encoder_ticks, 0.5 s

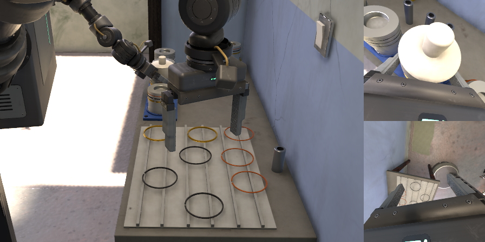R joints 150 51 -137 120 -77 31 -138, 417 -402 375, 0 0 -100, -97 -26 0, 110. L joints 74 81 -123 109 6 -41 -75, 488 566 76, 71 24 -66, 32 -95 0, 110. Torso joints 793. Base. Camera 270 -943 700, 17 86 -47, 98 -19 2
3750,2632,489,3414,1171,2396,482,110,2885,2965,653,3288,2118,1580,1192,110,793,0,0,2048

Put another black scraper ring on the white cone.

3747,2629,489,3411,1173,2396,481,110,3025,3060,799,3419,1761,1562,1318,110,793,0,0,2048
